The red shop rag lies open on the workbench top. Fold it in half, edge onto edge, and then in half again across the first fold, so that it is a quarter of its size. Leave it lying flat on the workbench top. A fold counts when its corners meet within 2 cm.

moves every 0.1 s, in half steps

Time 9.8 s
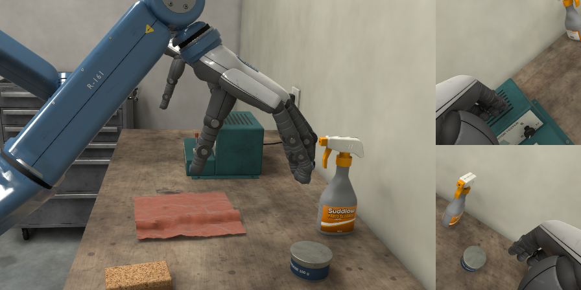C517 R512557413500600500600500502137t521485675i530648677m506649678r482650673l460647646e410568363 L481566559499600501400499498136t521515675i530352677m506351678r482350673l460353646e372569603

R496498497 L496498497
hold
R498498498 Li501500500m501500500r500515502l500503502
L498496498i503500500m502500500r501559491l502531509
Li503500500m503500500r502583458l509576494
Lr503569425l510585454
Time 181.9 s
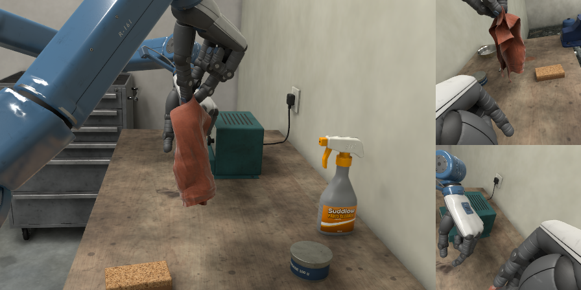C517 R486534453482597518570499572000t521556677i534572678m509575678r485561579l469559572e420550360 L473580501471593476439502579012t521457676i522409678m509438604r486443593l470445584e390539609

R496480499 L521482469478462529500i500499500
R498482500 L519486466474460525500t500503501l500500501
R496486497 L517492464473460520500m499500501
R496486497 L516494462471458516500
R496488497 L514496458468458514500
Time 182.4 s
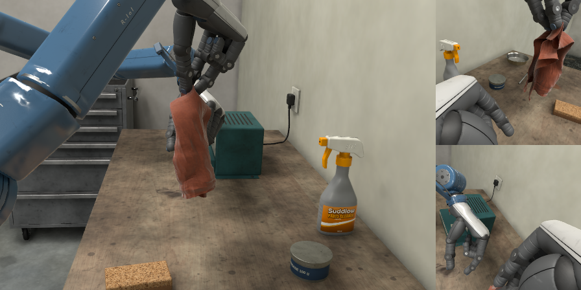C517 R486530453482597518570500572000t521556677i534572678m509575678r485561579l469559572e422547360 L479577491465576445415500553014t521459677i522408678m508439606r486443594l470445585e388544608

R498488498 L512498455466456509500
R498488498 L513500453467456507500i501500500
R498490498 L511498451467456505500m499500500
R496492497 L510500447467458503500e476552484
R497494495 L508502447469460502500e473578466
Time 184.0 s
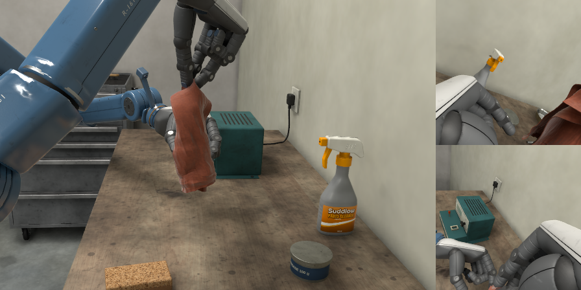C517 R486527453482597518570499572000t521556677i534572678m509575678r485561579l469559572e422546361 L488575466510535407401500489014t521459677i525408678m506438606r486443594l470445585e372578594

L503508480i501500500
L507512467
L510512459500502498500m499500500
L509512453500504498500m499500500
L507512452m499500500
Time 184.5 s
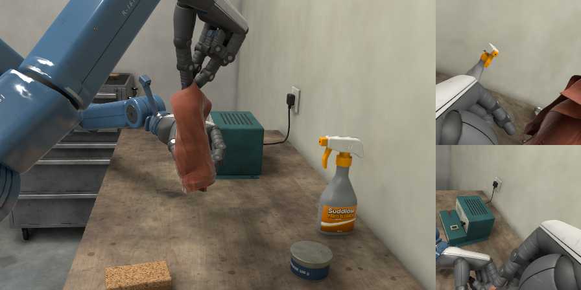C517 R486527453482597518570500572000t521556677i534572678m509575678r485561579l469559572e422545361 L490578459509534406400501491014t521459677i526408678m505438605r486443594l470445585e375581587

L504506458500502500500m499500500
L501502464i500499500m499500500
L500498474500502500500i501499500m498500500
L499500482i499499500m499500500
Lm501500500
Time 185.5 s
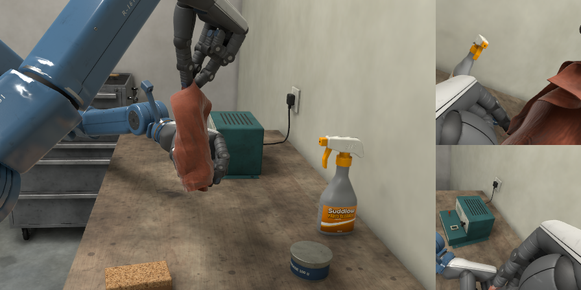C517 R486527453482597518570499572000t521556677i534572678m509575678r485561579l469559572e423546361 L491580450507534406400500493015t521459677i525407678m506438605r486443594l470445585e379584581

L496498497
Li501500500
Lm499500500
Lt500497500i500499500
Lt500494500i500501500m499500500
Lm499500500
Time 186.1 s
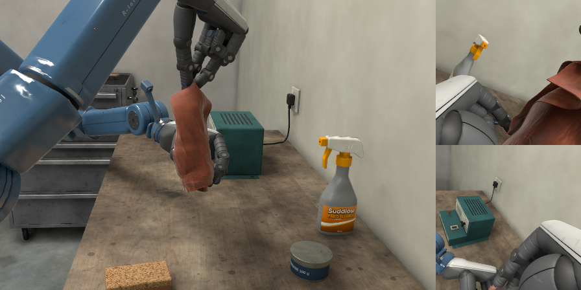C517 R486527453482597518570499572000t521556677i534572678m509575678r485561579l469559572e423546361 L491580450507534406400500493010t521455677i527408678m504438605r486443594l470445585e379584580

L498500498t500495500m498500500
Lt500495500i501501500
Lt500495500
Lt500495500
Lt500495500m499500500
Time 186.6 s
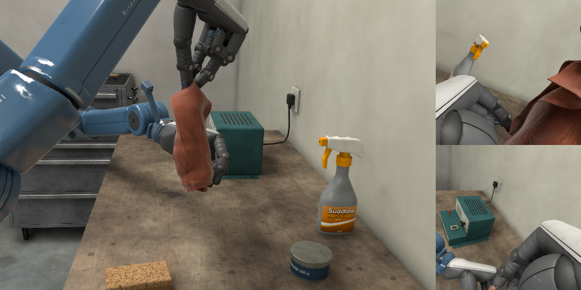C517 R486527453482597518570499572000t521556677i534572678m509575678r485561579l469559572e423545361 L491580450507534406400500493002t522448677i529410678m503438605r486443594l470445585e379584580

Lt499495500i501500500m498500500
Lt500495500
Lt500495500i500495500
Lt501498499i500498500l501500499
Lt500500499i499494500l501500500
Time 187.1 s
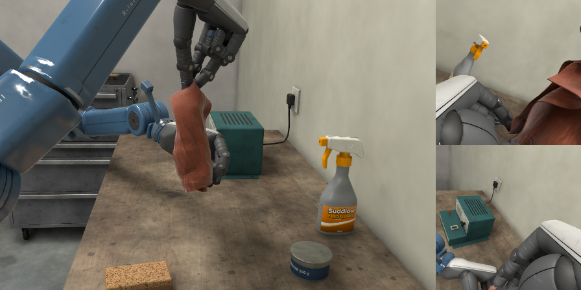C517 R486527453482597518570499572000t521556677i534572678m509575678r485561579l469559572e423545361 L491580450507534406400500493000t522441676i530407678m502439605r486443594l470445584e379584580

Lt500499500i499499500
Li499499500
Li499499500
Li499499500
hold
Li499499500
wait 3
Lt500498499i500497499
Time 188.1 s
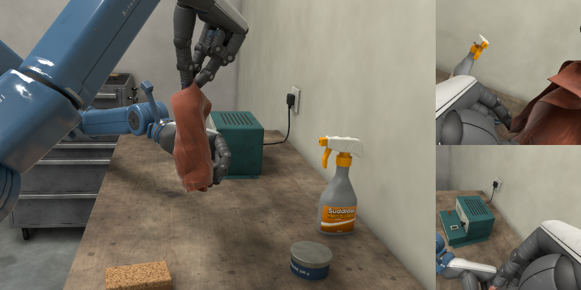C517 R486527453482597518570499572000t521556677i534572678m509575678r485561579l469559572e423546361 L491580450507534406400500493000t522440677i530403678m502439605r486443594l470445585e379584580

Lt500494498i500502499m499500498r499500497l500499498
Lt501490496i501507498m500501495r499500496l501500496
Lt501490496i501509498m500501495r500500496l501500496
Lt500494498i500506499m500501495r500500496l501499496
Li498502499m501501495r500499496l501499496
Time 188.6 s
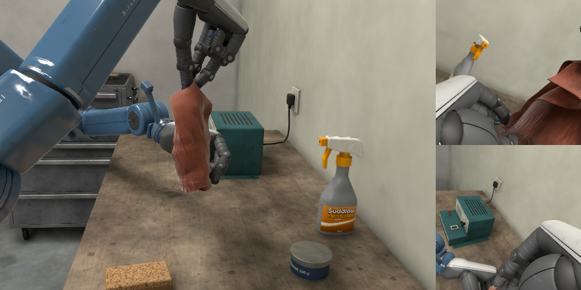C517 R486527453482597518570499572000t521556677i534572678m509575678r485561579l469559572e423546361 L491580450507534406400500493000t523430673i531409676m502440600r485443589l470444580e379584580

Li497501500m503500495r500499496
Li496501500m503500495r500499496l500499497
Lm503500496r500499496l500499497
Lt501498499i497503499m502499496r500499496l500499497
Lm502499497r500499496l500499497
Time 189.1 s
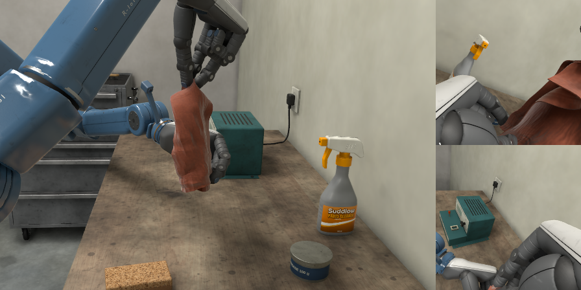C517 R486527453482597518570499572000t521556677i534572678m509575678r485561579l469559572e423546361 L491580450507534406400500493000t521430673i526408676m506440592r486442583l469442575e379584580

Li498503499m502498498
Lm502498498r500498498l500499498
hold
Lt501497499m501498499r500498499
Li499503500
hold
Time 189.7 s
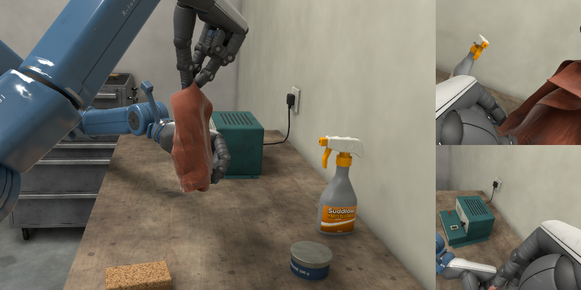C517 R486527453482597518570499572000t521556677i534572678m509575678r485561579l469559572e423546361 L491580450507534406400500493000t521431673i524409676m509436589r486439579l469441572e379584580

hold
Lt501496499i499504499
Li500504499
Lt501495499
hold
Li500505499
Lt501495499
L496496499e509490505
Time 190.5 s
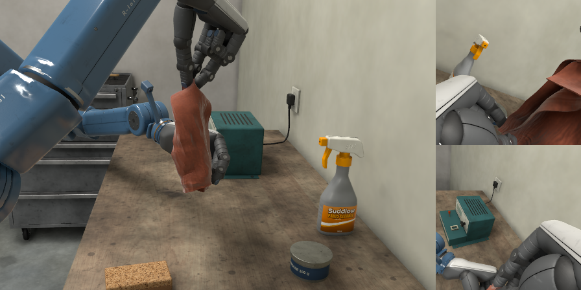C517 R486527453482597518570499572000t521556677i534572678m509575678r485561579l469559572e423546361 L491580450507534406400500493000t521429674i522408677m509436589r486439579l469441572e379584580

L493488509504500501500i501507498
L489480523508500501500t502495498
L486470538514500500500
L483464546516500500500t502494498
L483460550518500501500
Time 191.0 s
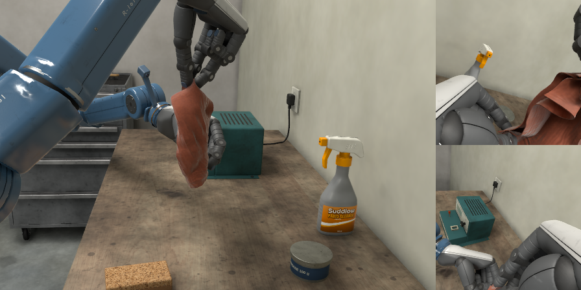C517 R486527453482597518570499572000t521556677i534572678m509575678r485561579l469559572e423546361 L489574459507543410400500492000t521429674i522408677m509436589r486439579l469441572e379578588

L483464546516502502500
L487470536512502502500
L490478525510502501500
hold
L496494499
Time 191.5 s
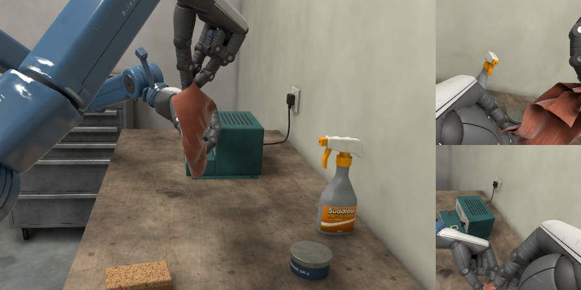C517 R486527453482597518570499572000t521556677i534572678m509575678r485561579l469559572e422546361 L487569467506550414400500493000t521429674i522408677m509436589r486439579l469441572e379570596

hold
hold
hold
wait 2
R496500497502500502500 L495494505504500501500
R498504498502502502500 L492486517508500501500
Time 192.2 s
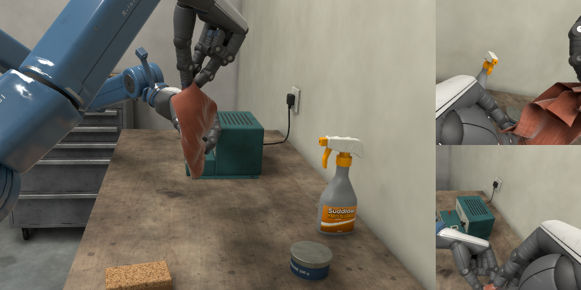C517 R486527453482597518570500572000t521556677i534572678m509575678r485561579l469559572e422546361 L486569467506551414400500493000t521429674i522408677m509436589r486439579l469441572e380570596

R499510496503506505500 L487474535514502500500
R499516496505508505500 L483464546522502501500e514440540
R499522494507510507500 L480454554528502500500
R499526494507510507500 L480448554532504501500
R499530492509512509500 L481444546534504503500
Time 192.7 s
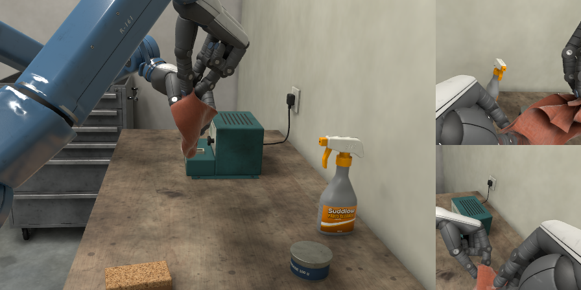C517 R487532453478594524575500567000t521556677i534572678m509575678r485561579l469559572e420550360 L483561480505566425400501494000t521429674i522408677m509436589r486439579l469441572e381556606

R499530492511512508500 L484442538536504503500
R499532492511514508500 L486440530536506503500
R497534490511514508500 L486440528536506501500
R497534492511514508500 L487442520534504501500
R497532492511512508500 L490446515530504502500
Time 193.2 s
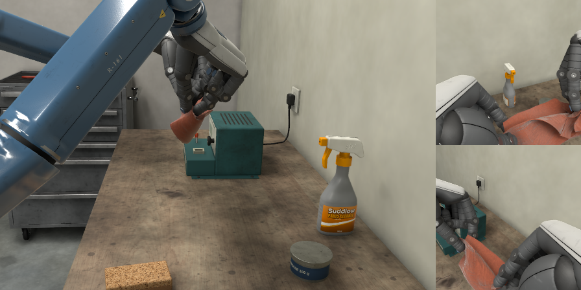C517 R487541452475590536582500557000t521556677i534572678m509575678r485561579l469559572e413560357 L480548490503585448400501497000t521429674i522408677m509436589r486439579l469441572e391539608

R497526493509510505500 L491454507526504502500
R497522493505508505500 L493462503520502501500
R497514495504506503500 L494474497514502502500
R499506496 L496482497508502501500
R498502498
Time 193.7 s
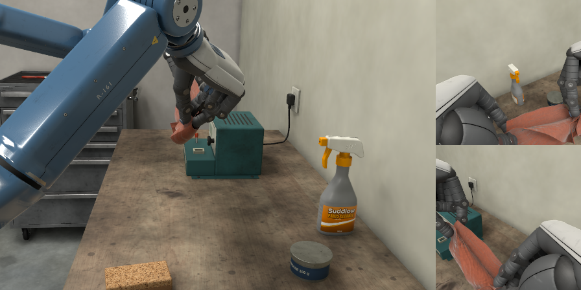C517 R487546452474587543586500552000t521556677i534572678m509576678r485561579l469559572e409565356 L479540492501592461400500499000t521429674i522408677m509436589r486439579l469441572e398531605

L498496500502500500500
hold
hold
hold
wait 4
L498496500t501496499i500505499
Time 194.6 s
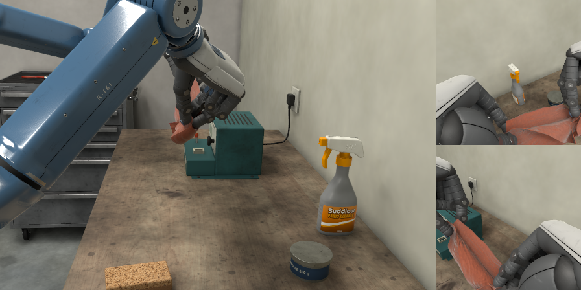C517 R487546452474587543586500552000t521556677i534572678m509576678r485561579l469559572e409565356 L479540493500593462400500499000t521429674i522408677m509436589r486439579l469441572e399531605

L497494506t501498499i500504499
L497494510t501499500i500503500
L497494510i500502500
L497496510t500499500i500501500m500501501l501500501
L497494510t500499499r500500501
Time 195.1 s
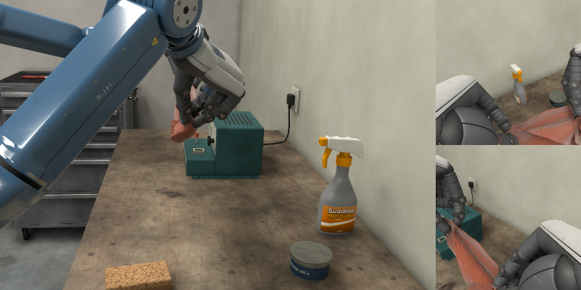C517 R487546452474587543585500552000t521556677i534572678m509576678r485561579l469559572e409565356 L479539495500593462400500499000t522431675i522408677m509436589r486439579l469441572e397530606

L497494510m500501502r500500502l501501502
L497494510m500500502
L497496510m500500502r500501501l501501502
L497496510t500500501m500500502r500501501
L497496510e495494505
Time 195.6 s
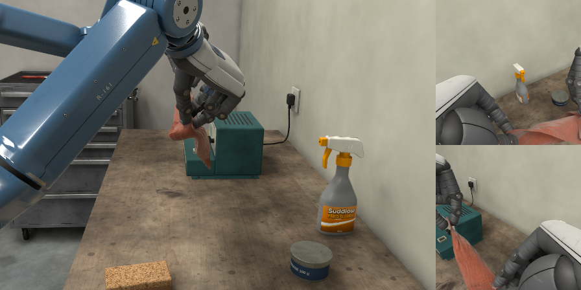C517 R487546452474587542586500552000t521556677i534572678m509576678r485561579l469559572e409565356 L478538498500593462400500499000t522431675i522408677m509437592r486440582l469442575e395530608

L497494508
L497494508m500500501r499500501
L497494508t500500499
L497496510t499505501i499498501m500501513r500503511l501503510
Lt499510501i499501501
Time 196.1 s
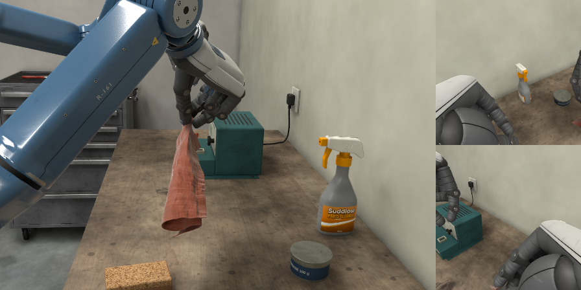C517 R487546452474587542585500552000t521556677i534572678m509576678r485561579l469559572e409565356 L478538501501593462400500498000t521433676i522407678m509439600r486443589l470444581e393528611

Li499502500
Li500505500
Li500505500
hold
Li501505500
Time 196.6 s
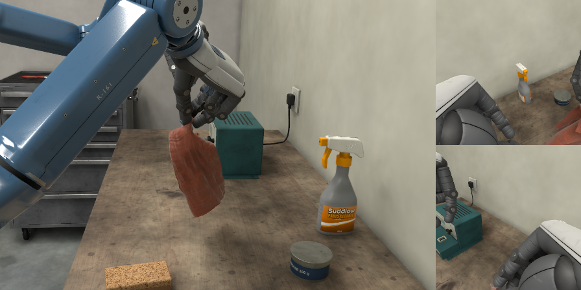C517 R487546452474587542585500552000t521556677i534572678m509576678r485561579l469559572e409565356 L478538501500593462400500499000t521440676i522413678m509438605r486443593l470445585e393528611

Li501505500
Li500505500
Li500505500
Li500505500
Li501506500
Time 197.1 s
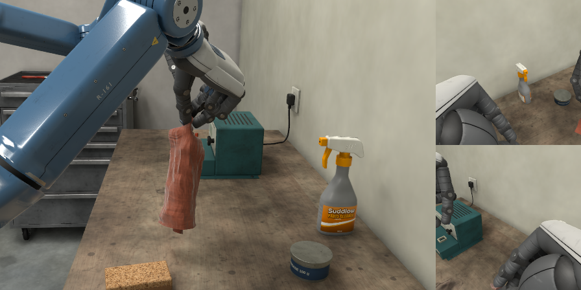C517 R487546452474587542585500552000t521556677i534572678m509576678r485561579l469559572e409565356 L478538501500593462400500499000t521441676i523420678m509438605r486443593l470445585e393528611

Li501506500
Li500503500
Lt501495499i501505498m500500498r500499499l500499498
Lm500501495r500500496l501499497
Lr500500496l501500496
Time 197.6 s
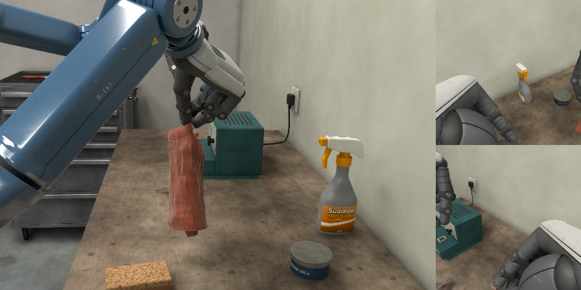C517 R487546452474587542585500552000t521556677i534572678m509576678r485561579l469559572e409565356 L478538501500593462400500499000t521441677i523423678m509438602r486443591l470444582e393528611

Lm500500495r500500496l501500496
Lr500499497l500499497
Lm500499497r500499497
Lr500499498l500499499
Lt500497499
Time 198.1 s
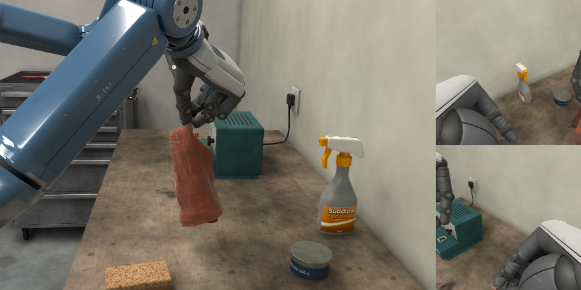C517 R487546452474587542585500552000t521556677i534572678m509576678r485561579l469559572e409565356 L478538501500593462400500499000t521440677i523423678m509438597r486442587l470443578e393528611

Li500504499
hold
hold
hold
hold
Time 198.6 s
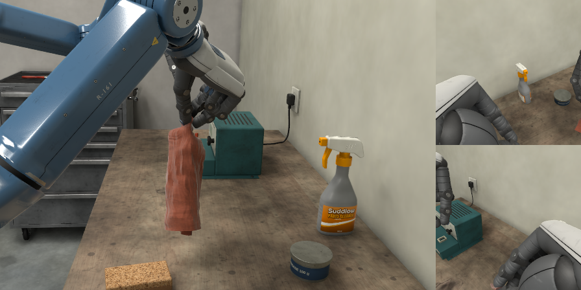C517 R487546452474587542585500552000t521556677i534572678m509576678r485561579l469559572e409565356 L478538501500593462400500499000t521441677i523423679m509438597r486442586l470443578e393528611

Li501503499
hold
hold
hold
hold
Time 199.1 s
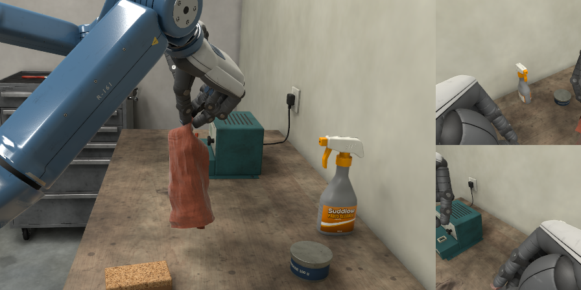C517 R487546452474587542585500552000t521556677i534572678m509576678r485561579l469559572e409565356 L478538501500593462400500499000t521440677i524423679m509438597r486442586l470443578e393528611

Lt500498499
hold
hold
hold
hold
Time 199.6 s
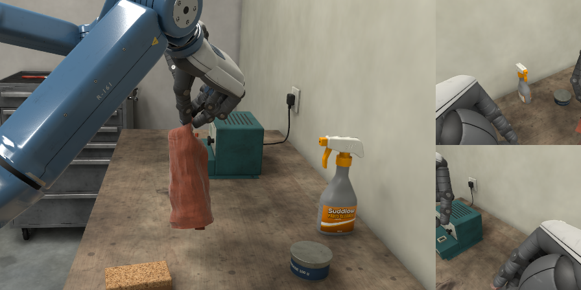C517 R487546452474587542585500552000t521556677i534572678m509576678r485561579l469559572e409565356 L478538501500593462400500499000t521441676i524423678m509438597r486442586l470443578e393528611

hold
hold
hold
hold
hold
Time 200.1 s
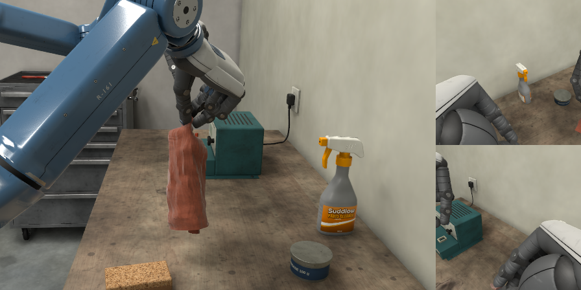C517 R487546452474587542585500552000t521556677i534572678m509576678r485561579l469559572e409565356 L478538501500593462400500499000t521441676i524423678m509438597r486442586l470443578e393528611

hold
hold
hold
hold
hold
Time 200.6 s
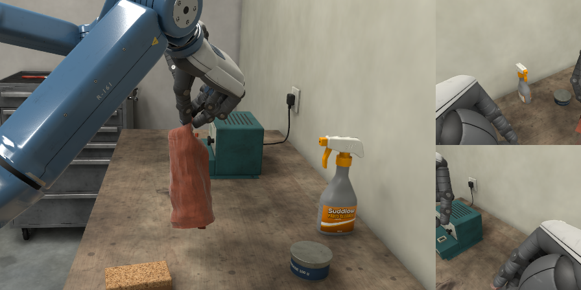C517 R487546452474587542585500552000t521556677i534572678m509576678r485561579l469559572e409565356 L478538501500593462400500499000t521441676i524423678m509438597r486442586l470443578e393528611

hold
hold
hold
hold
hold
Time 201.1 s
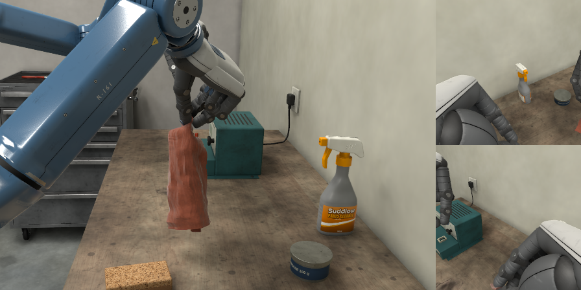C517 R487546452474587542585500552000t521556677i534572678m509576678r485561579l469559572e409565356 L478538501500593462400500499000t521441676i524423678m509438597r486442586l470443578e393528611

hold
hold
hold
hold
hold
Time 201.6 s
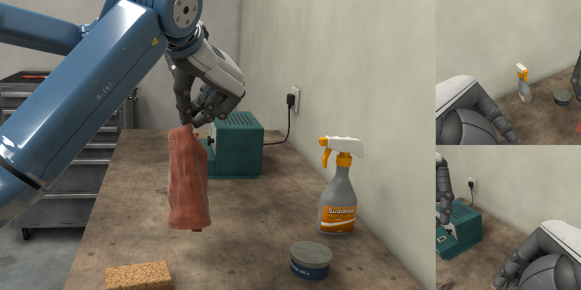C517 R487546452474587542585500552000t521556677i534572678m509576678r485561579l469559572e409565356 L478538501500593462400500499000t521441676i524423678m509438597r486442586l470443578e393528611

hold
hold
hold
hold
hold
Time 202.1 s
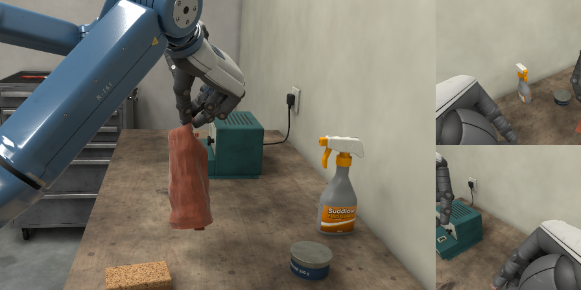C517 R487546452474587542585500552000t521556677i534572678m509576678r485561579l469559572e409565356 L478538501500593462400500499000t521441676i524423678m509438597r486442586l470443578e393528611

hold
hold
hold
hold
Lt500498499
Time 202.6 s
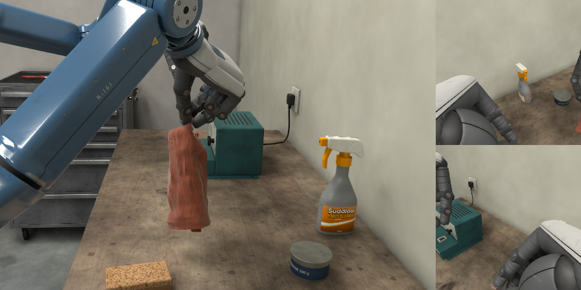C517 R487546452474587542585500552000t521556677i534572678m509576678r485561579l469559572e409565356 L478538501500593462400500499000t521441676i524423678m509438597r486442586l470443578e393528611

hold
hold
hold
hold
hold
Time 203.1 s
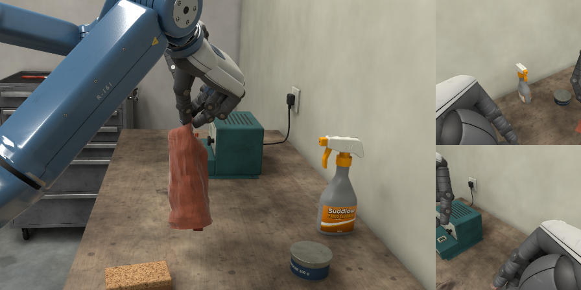C517 R487546452474587542585500552000t521556677i534572678m509576678r485561579l469559572e409565356 L478538501500593462400500499000t521441676i524423678m509438597r486442586l470443578e393528611

hold
hold
hold
hold
Lt500497499
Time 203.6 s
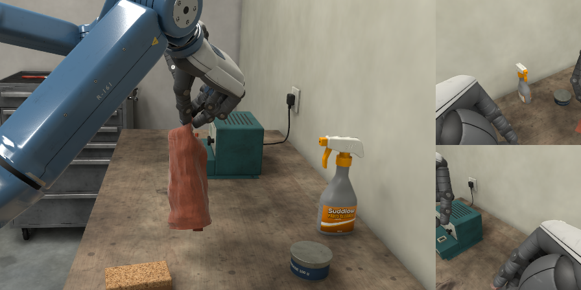C517 R487546452474587542585500552000t521556677i534572678m509576678r485561579l469559572e409565356 L478538501500593462400500499000t521441676i524423678m509438597r486442586l470443578e393528611

hold
hold
hold
hold
hold
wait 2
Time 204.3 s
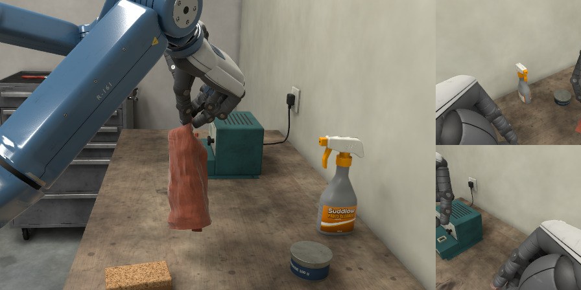C517 R487546452474587542585500552000t521556677i534572678m509576678r485561579l469559572e409565356 L478538501500593462400500499000t521441676i524423678m509438597r486442586l470443578e393528611

hold
hold
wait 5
L496504497498500500500t500498499i500502499
R496496497 L497510495494500499500t500504500i499497500m500500502r499500502l501501502
R496492497498498498500 L497522493488498500500t500512500i498490500m500502505r500502504l500500502
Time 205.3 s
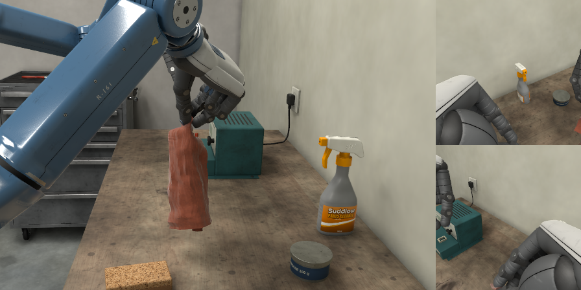C517 R487546452474587542585500552000t521556677i534572678m509576678r485561579l469559572e409565356 L478539501501592460400500498000t521443676i523422678m509438598r486442588l470443579e392529611

R498488498 L499530490482498499500t500516500i498487500m500502506r500502505l500500504
R498486500498496498500 L498542486476498499500i499489500m500501505r500500503l500500502
R498486500496496499500 L498546484474498498500m500499503r500500503l500500502
R498484500496496497500 L499550480472498498500t500501500r500499502l500501502
R498482498 L501550476472498498500
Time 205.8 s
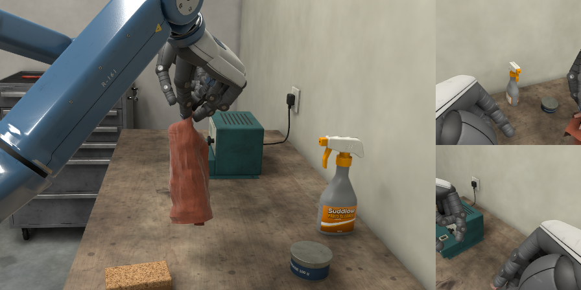C517 R487543452474588539584500555000t521556677i534572678m509576678r485561579l469559572e411562357 L479550496502581441400500497012t521457676i522409678m509438605r486443593l469444583e383540614

R496484497498498498500 L502552474472496498500r500499501l501501501
R496482497496496497500 L502552472472496498500l501500501
R498482500496496497500 L500552470472498498500l501500501
R498480500496496497500 L501552468472498498500e474552486
R496480499496496497500 L503552464472496498500e476554482
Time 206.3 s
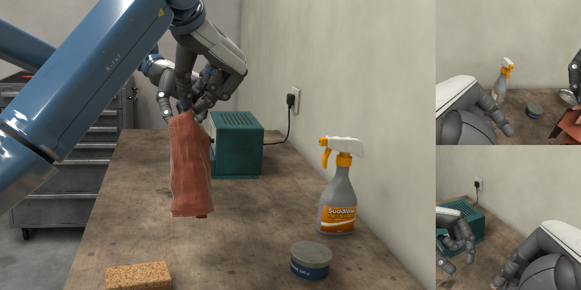C517 R487539452475590536582500557000t521556677i534572678m509576678r485561579l469559572e414559357 L480563488503564423400500495012t521457676i522409678m509438605r486443594l470444585e374553613

R496478499496494497500 L505552462472496498500
R498478500496494497500 L506552456472498498500
R498478500497494495500 L509552455472498498500
R498478500497496495500 L509550453474498498500
R496480499496496497500 L508546455476496499500
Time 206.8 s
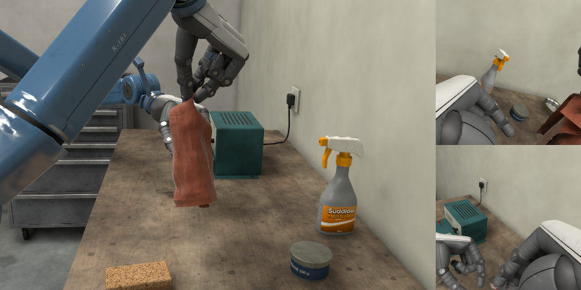C517 R487534452476592531579500561000t521556677i534572678m509576678r485561579l469559572e417554358 L482575477505544410400500495012t521457676i522409678m509438605r486443594l470444585e369567606

R496484499496496497500 L506536460480496497500
R496486499498496498500 L505528468486498498500
R496488499 L503518478490498499500
R498492498 L500510484494498499500
R498496498500500500500
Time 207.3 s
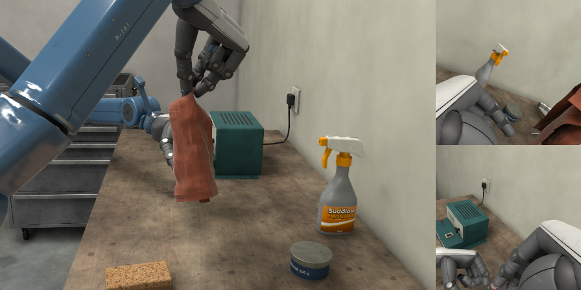C517 R487531453476593530578500563000t521556677i534572678m509576678r485561579l469559572e419552359 L484581471506535406400500493012t521457676i522409678m509438605r486443594l470444585e367576599

hold
L498498498500500500500
hold
hold
hold
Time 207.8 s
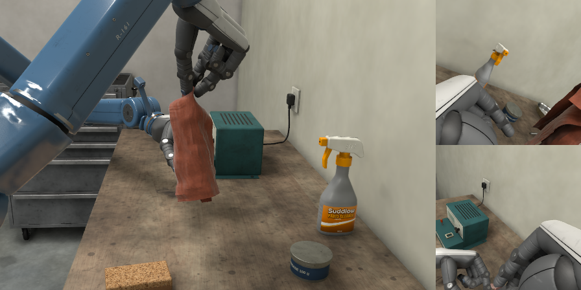C517 R487531453476593529578500563000t521556677i534572678m509576678r485561579l469559572e419551359 L484581470507534406400500493012t521457676i522409678m509438605r486443594l470444585e367576599

hold
hold
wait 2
L496502485500496500500
L498508471500492500500
L498514455500488500500
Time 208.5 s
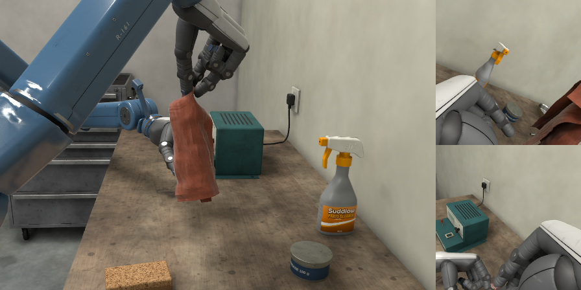C517 R487531453476593529578500563000t521556677i534572678m509576678r485561579l469559572e419552359 L484582467510534407401500490012t521457676i522409678m509438605r486443594l470444585e366580595

L504516446500484500500
L507516440500482500500
L508514441500484500500
L512508447500486500500
L512504455500488500500
